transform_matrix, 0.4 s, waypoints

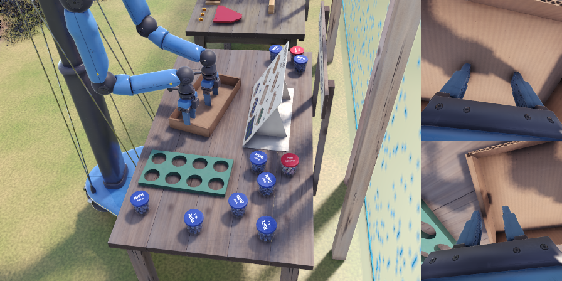R 386 -152 68, -1 -5 -100, 33 94 -5, 40. L 461 56 15, 1 0 -100, 33 94 0, 76. Base. Camera 682 -1499 1304, -11 70 -71, 99 9 -7
right matrix: -0.945 0.326 -0.015 0.386 0.326 0.944 -0.045 -0.152 -0.001 -0.048 -0.999 0.068; gripper: 0.040
left matrix: -0.944 0.330 0.006 0.461 0.330 0.944 -0.003 0.056 -0.006 -0.001 -1.000 0.015; gripper: 0.076
base: 0.000 0.000 0.000

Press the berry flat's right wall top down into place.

right matrix: -0.945 0.326 -0.007 0.392 0.326 0.945 -0.002 -0.138 0.006 -0.004 -1.000 0.052
left matrix: -0.946 0.325 -0.002 0.460 0.325 0.946 0.004 0.058 0.003 0.004 -1.000 0.007
base: 0.000 0.000 -0.001
